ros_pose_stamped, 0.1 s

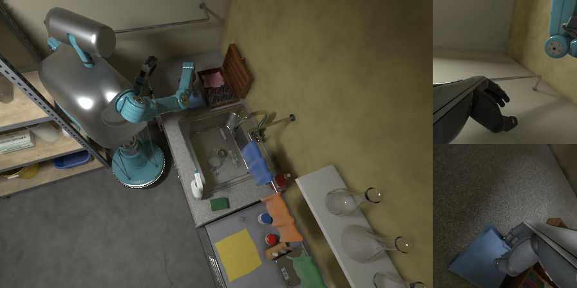R 511 -169 39, -20 -65 -73, 46 60 -66, 26, tips 15 26 124, 21 67 125, 4 66 126. L 427 97 192, 97 21 -11, -11 -2 -99, 34, tips 15 -22 124, 21 -71 126, 4 -71 126. Base. Camera -204 -741 1278, 39 15 -91, 64 -76 15
right_pose: {position: {x: 0.5107, y: -0.1694, z: 0.0389}, orientation: {x: -0.259, y: -0.894, z: 0.365, w: 0.008}}
right_gripper: {position: 0.0256}
right_thumb: {thumb_x: 0.0153, thumb_y: 0.0263, thumb_z: 0.1239}
right_index: {index_x: 0.0210, index_y: 0.0674, index_z: 0.1252}
right_middle: {middle_x: 0.0040, middle_y: 0.0664, middle_z: 0.1255}
left_pose: {position: {x: 0.4274, y: 0.0974, z: 0.1915}, orientation: {x: -0.577, y: 0.471, z: -0.419, w: 0.520}}
left_gripper: {position: 0.0337}
left_thumb: {thumb_x: 0.0147, thumb_y: -0.0224, thumb_z: 0.1243}
left_index: {index_x: 0.0210, index_y: -0.0713, index_z: 0.1257}
left_middle: {middle_x: 0.0036, middle_y: -0.0710, middle_z: 0.1258}
base: {forward: 0.0000, left: 0.0000, turn_left: 0.000}

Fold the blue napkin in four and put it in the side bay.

right_pose: {position: {x: 0.5091, y: -0.1711, z: 0.0410}, orientation: {x: -0.259, y: -0.894, z: 0.365, w: 0.008}}
right_gripper: {position: 0.0269}
right_thumb: {thumb_x: 0.0154, thumb_y: 0.0258, thumb_z: 0.1239}
right_index: {index_x: 0.0211, index_y: 0.0674, index_z: 0.1251}
right_middle: {middle_x: 0.0038, middle_y: 0.0675, middle_z: 0.1255}
left_gripper: {position: 0.0336}
left_thumb: {thumb_x: 0.0149, thumb_y: -0.0228, thumb_z: 0.1244}
left_index: {index_x: 0.0209, index_y: -0.0709, index_z: 0.1256}
left_middle: {middle_x: 0.0037, middle_y: -0.0702, middle_z: 0.1257}
base: {forward: 0.0001, left: 0.0001, turn_left: 0.000}
